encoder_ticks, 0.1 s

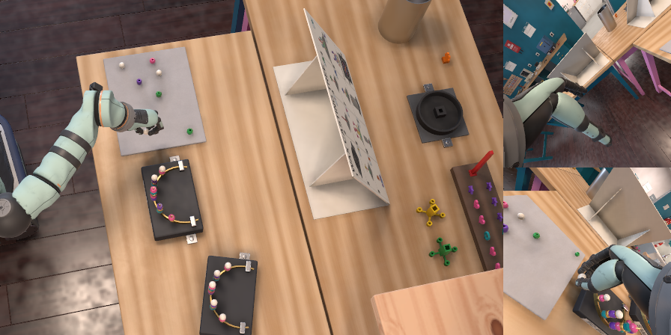R joints 62 91 -39 113 93 -82 76, 548 -354 91, 0 1 -100, 99 -13 0, 7, tips 13 29 105, 20 48 106, 6 49 105. L joints 108 75 -45 104 131 -128 98, 513 225 315, 0 0 -100, -100 0 0, 81, tips 13 10 103, 18 -89 104, 3 -90 105. Torso joints 161. Base. Camera 340 -1145 1874, 21 32 -92, 93 -34 9
2751,3079,1609,3337,3104,1113,2908,7,13,29,105,20,48,106,6,49,105,3282,2905,1536,3233,3540,593,3168,81,13,10,103,18,-89,104,3,-90,105,161,0,0,2048

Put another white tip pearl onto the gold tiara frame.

2710,3164,1641,3299,3170,1182,2793,0,14,40,101,19,42,104,5,44,103,3282,2905,1535,3233,3540,593,3168,81,13,10,103,18,-89,104,3,-90,105,161,0,0,2048
